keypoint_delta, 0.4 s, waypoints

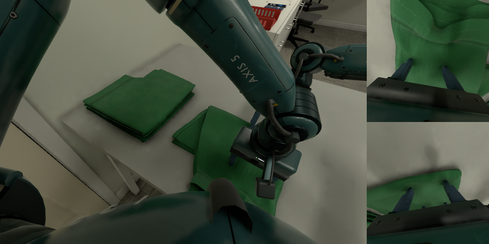R 234 365 280, -23 93 -31, 81 1 -58, 75. L 160 369 175, 5 100 8, -81 -1 58, 75. Base. Head 12 48. Camera 1172, 0 74 67, 100 0 0

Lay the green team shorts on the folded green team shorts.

R500504500496500503503501497 L501504500 B500500500 E500500
